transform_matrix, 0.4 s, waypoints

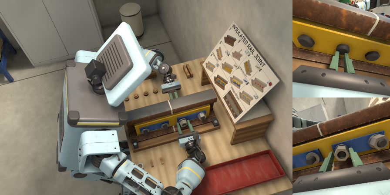R 469 -73 100, -1 100 0, 100 1 -5, 49. L 470 76 97, 1 -91 -42, -100 -2 1, 16. Base. Camera 252 -766 1316, 4 61 -79, 97 -22 -12
right matrix: 0.048 0.999 -0.006 0.469 0.000 0.006 1.000 -0.073 0.999 -0.048 0.000 0.100; gripper: 0.049
left matrix: 0.019 -1.000 0.012 0.470 -0.424 -0.019 -0.905 0.076 0.905 0.012 -0.424 0.097; gripper: 0.016
base: 0.000 0.000 0.000

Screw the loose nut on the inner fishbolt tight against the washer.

right matrix: -0.045 0.999 -0.003 0.469 -0.004 0.003 1.000 -0.074 0.999 0.045 0.004 0.099; gripper: 0.029
left matrix: 0.019 -1.000 0.011 0.469 -0.422 -0.018 -0.906 0.071 0.906 0.012 -0.422 0.097
